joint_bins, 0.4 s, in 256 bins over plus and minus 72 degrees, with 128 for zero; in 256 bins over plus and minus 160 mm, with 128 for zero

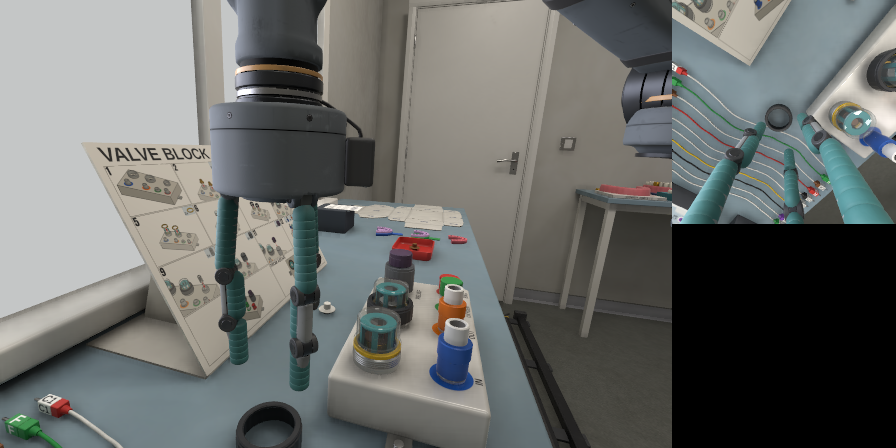R joints -9 -26 58 60 -20 73 -154, 611 304 97, 0 1 -100, -20 -98 0, 57. Torso joints 773. Camera 497 542 269, 27 -94 -22, -96 -28 3

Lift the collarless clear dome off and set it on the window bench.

144 109 101 164 131 117 149 114 128
